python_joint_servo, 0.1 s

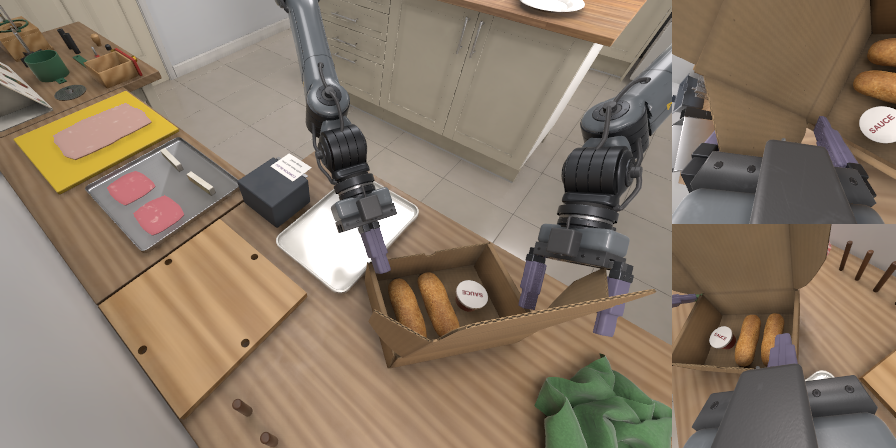R joints -12 8 -25 83 -7 -13 -1, 430 -35 972, 69 46 -56, 55 -83 0, 0. L joints 0 38 -51 91 24 -25 -14, 471 229 999, 81 -9 -58, -54 -52 -67, 94. Torso joints 741. Base. Camera 715 -49 1446, -60 -13 -79, -20 98 -1
right.servo_j([-0.211, 0.140, -0.444, 1.455, -0.124, -0.229, -0.016])
right.gripper.move(0.000)
left.servo_j([-0.007, 0.655, -0.895, 1.584, 0.421, -0.430, -0.241])
left.gripper.move(0.094)
torso.move(0.741)
base.move(0.000, 0.000, 0.000)

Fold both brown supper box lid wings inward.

right.servo_j([-0.212, 0.143, -0.442, 1.459, -0.127, -0.231, -0.014])
left.servo_j([0.092, 0.579, -0.939, 1.476, 0.354, -0.428, -0.322])
